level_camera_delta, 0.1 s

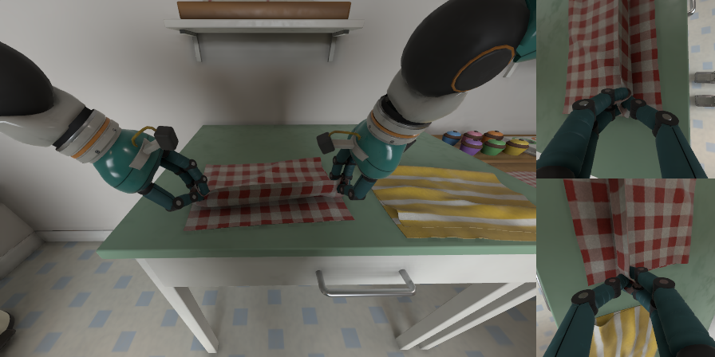R 144 214 277, -5 92 39, -5 -39 92, 0, tips 0 -4 144, 12 3 148, -12 0 147. L -131 213 252, 47 82 33, 2 37 -93, 0, tips 0 3 145, 12 -5 146, -12 -4 147. Base. Head 0 35. Camera 1060, 0 58 82, 100 0 0

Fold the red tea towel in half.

R501506492500500500500t500521487i500480489m500484491 L500506491500500500501t500478487i500517491m500519490
